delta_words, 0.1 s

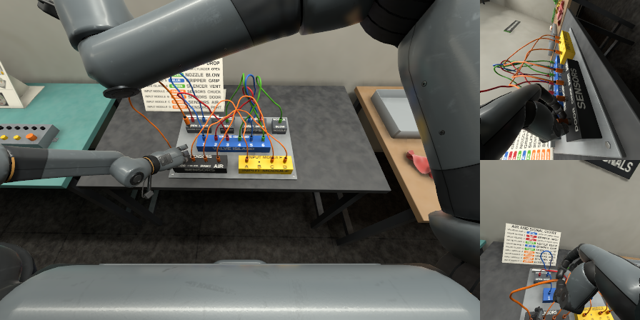R -209 275 411, -31 94 16, 43 -1 90, 0, tips 17 37 107, 24 51 109, 6 45 63, -14 42 56. L -244 635 413, -10 78 61, -93 15 -35, 7, tips 17 -34 124, 24 -57 124, 6 -58 123, -15 -77 121. Base. Head 0 57. Camera 715, 0 84 54, 100 0 0

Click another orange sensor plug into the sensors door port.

R left 1t500506497i499494496m500500500r500500500 L up 2 near 1 tipaway 0 open 2t500500500i500499500m500498500r500501500 B500500500
